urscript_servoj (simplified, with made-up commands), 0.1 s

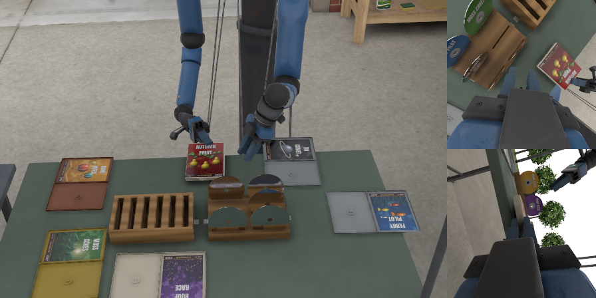R joints -19 -20 76 -54 47 -46, 359 18 24, 57 82 -1, 3 -1 100, 13. L joints 16 12 112 24 -110 -36, 527 252 187, 30 -32 -90, -54 -83 11, 27. Torso joints 703. Base. Camera 1757 843 1303, -68 -37 -63, -46 89 -2
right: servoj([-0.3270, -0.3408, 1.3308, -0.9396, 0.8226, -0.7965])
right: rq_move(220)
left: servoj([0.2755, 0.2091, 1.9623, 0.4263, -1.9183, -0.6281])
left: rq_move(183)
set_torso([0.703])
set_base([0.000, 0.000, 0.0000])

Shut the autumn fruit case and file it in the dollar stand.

right: servoj([-0.4161, -0.3941, 1.5021, -0.8498, 0.6097, -0.7135])
right: rq_move(255)
left: servoj([0.2753, 0.2094, 1.9613, 0.4260, -1.9178, -0.6281])
set_base([0.000, 0.000, -0.0001])
